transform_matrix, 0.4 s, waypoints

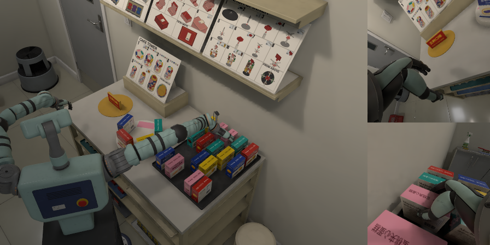R 307 -874 79, 27 -49 -83, -88 -48 0, 39, tips 13 13 104, 18 65 105, 3 65 105. L 668 37 162, 3 0 -100, -79 61 -2, 60, tips 12 -3 105, 17 -76 105, 4 -75 105. Base. Camera -857 -283 1417, 70 -19 -69, -25 -97 1
right matrix: 0.400 -0.875 0.272 0.307 -0.727 -0.483 -0.488 -0.874 0.559 -0.003 -0.829 0.079; gripper: 0.039; thumb: 0.013 0.013 0.104; index: 0.018 0.065 0.105; middle: 0.003 0.065 0.105
left matrix: -0.612 -0.790 0.031 0.668 -0.791 0.612 0.002 0.037 -0.020 -0.023 -1.000 0.162; gripper: 0.060; thumb: 0.012 -0.003 0.105; index: 0.017 -0.076 0.105; middle: 0.004 -0.075 0.105
base: 0.000 0.000 0.000

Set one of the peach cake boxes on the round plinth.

right matrix: 0.401 -0.875 0.272 0.307 -0.725 -0.485 -0.490 -0.874 0.560 -0.001 -0.828 0.118; gripper: 0.024; thumb: 0.014 0.026 0.102; index: 0.018 0.057 0.104; middle: 0.003 0.060 0.104
left matrix: -0.612 -0.790 0.031 0.668 -0.791 0.612 0.001 0.036 -0.019 -0.024 -1.000 0.162; gripper: 0.061; thumb: 0.013 -0.002 0.105; index: 0.018 -0.076 0.105
base: 0.000 0.000 0.001
